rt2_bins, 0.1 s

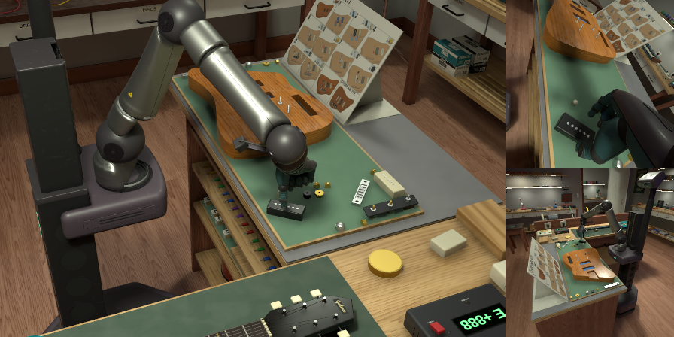R 367 -286 929, 0 0 -100, 65 76 0, 30, tips 15 16 124, 15 78 125, 7 43 74, -10 40 66, -22 39 59. Base. Camera -184 -1321 1831, 33 74 -58, 92 -39 2

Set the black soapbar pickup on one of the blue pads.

0 128 129 122 128 128 128 175 128 128 128 128 128 128 128 128 128 128 128 128 128 128 128 128 128 128
